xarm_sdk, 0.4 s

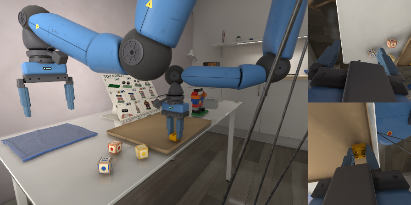R 368 -1 35, 0 0 -100, -100 -7 0, 30. L 509 373 183, 0 0 -100, 0 -100 0, 94. Base. Camera -17 484 276, 70 -69 -19, -70 -71 -3
right.set_servo_cartesian([368.5, -1.0, 34.7, 180.0, 0.0, -85.9])
right.set_gripper_position(275)
left.set_servo_cartesian([508.6, 372.6, 182.6, 180.0, 0.0, 0.0])
left.set_gripper_position(850)
base.move(0.0, 0.0, 0.0)

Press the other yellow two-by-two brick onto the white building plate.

right.set_servo_cartesian([385.9, -46.0, 87.7, 179.9, 0.0, -85.9])
right.set_gripper_position(6)
left.set_servo_cartesian([508.6, 372.5, 182.7, 180.0, 0.0, 0.0])
